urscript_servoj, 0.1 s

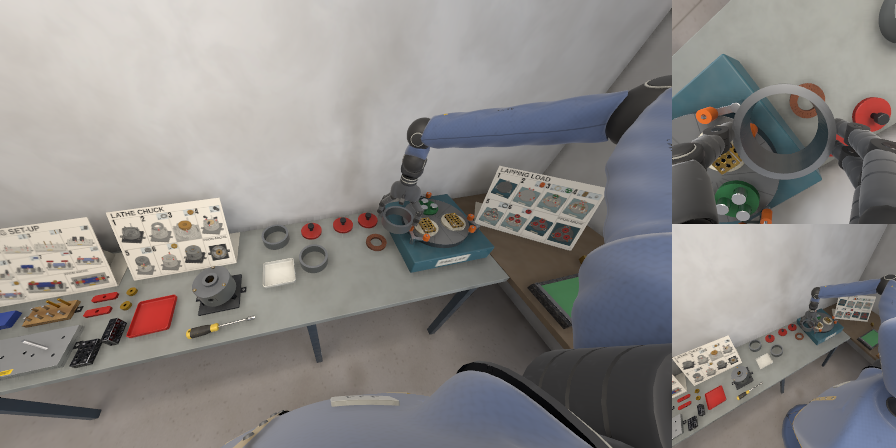R joints 103 54 -120 102 -69 3 85, 743 -421 194, 1 1 -100, 63 78 1, 119, tips 0 -72 177, 15 70 178, -15 70 179. Torso joints 844. Base. Head -12 46. Camera 137 -26 856, 68 -14 -72, -21 -98 0
servoj([1.7890, 0.9436, -2.0867, 1.7755, -1.2041, 0.0470, 1.4921])
rq_move(55)
set_thumb([0.000, -0.072, 0.177])
set_index([0.015, 0.070, 0.178])
set_middle([-0.015, 0.070, 0.179])
set_torso([0.844])
set_base([0.000, 0.000, 0.0000])
set_head([-0.2106, 0.8029])

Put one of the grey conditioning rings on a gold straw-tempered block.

servoj([1.8248, 1.0044, -2.0975, 1.7488, -1.2300, 0.0712, 1.3787])
rq_move(80)
set_thumb([0.000, -0.047, 0.178])
set_index([0.015, 0.050, 0.179])
set_middle([-0.015, 0.050, 0.179])
set_torso([0.846])
set_base([0.000, 0.000, -0.0001])
set_head([-0.2077, 0.8039])
